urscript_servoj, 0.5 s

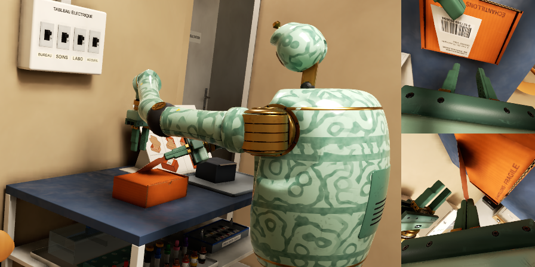R joints 77 44 -84 121 -163 38 -23, 513 -11 1023, 57 73 -37, -56 2 -83, 0. L joints 91 -2 -58 49 112 -137 -84, 605 32 1039, 4 1 -100, -1 100 1, 34. Torso joints 314. Base. Camera -373 1201 1317, 53 -84 -14, -83 -55 12
servoj([1.3371, 0.7666, -1.4601, 2.1169, -2.8373, 0.6558, -0.3942]) # right
rq_move(255) # right
servoj([1.5868, -0.0392, -1.0157, 0.8494, 1.9538, -2.3870, -1.4653]) # left
rq_move(177) # left
set_torso([0.314])
set_base([0.000, 0.000, 0.0000])

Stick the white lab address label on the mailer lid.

servoj([1.0139, 0.7365, -1.2232, 2.1306, -2.8606, 0.7172, -0.6363]) # right
servoj([1.5010, -0.1021, -1.0444, 0.8564, 1.8273, -2.2711, -1.4914]) # left
set_base([0.000, 0.000, 0.0002])
